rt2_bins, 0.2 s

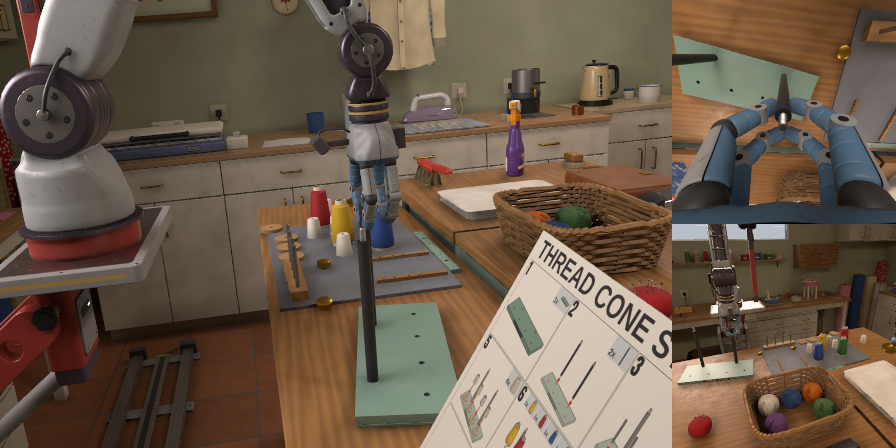R 657 -25 201, 1 0 -100, -10 100 0, 9, tips 18 -13 147, 18 13 146, -18 5 143, -18 -5 143. Base. Camera 487 -947 458, 11 96 -27, 99 -14 -8

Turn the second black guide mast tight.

0 126 122 128 128 129 40 255 128 127 129 128 129 129 128 128 128 128 127 128 128 128 128
